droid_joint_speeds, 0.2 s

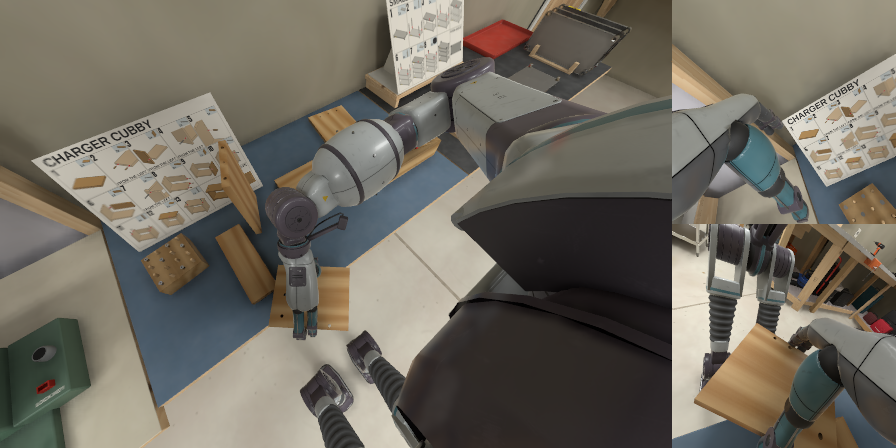R joints 86 49 -97 136 -91 63 122, 283 -55 830, -3 -2 -100, -76 65 1, 119, tips 22 -26 145, 30 139 148, 6 139 149. L joints 70 36 -18 117 40 -110 32, 710 260 1135, 0 0 -100, -100 0 0, 119, tips 22 14 152, 30 -130 154, 6 -130 154. Torso joints 474. Base. Head -39 62. Camera 169 -40 1416, 36 -29 -89, -63 -78 0

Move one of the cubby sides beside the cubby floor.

[-0.05, 0.32, 0.11, 0.04, -0.12, -0.31, 0.37, 0.00, 0.000, 0.000, 0.000, 0.000, 0.000, 0.000, 0.000, 0.000, 0.000, 0.03, 0.00, 0.00, 0.00, 0.00, -0.01, 0.00, 0.00, 0.000, 0.000, 0.000, 0.000, 0.000, 0.000, 0.000, 0.000, 0.000, -0.007, 0.000, 0.000, 0.00, 0.00, 0.00]
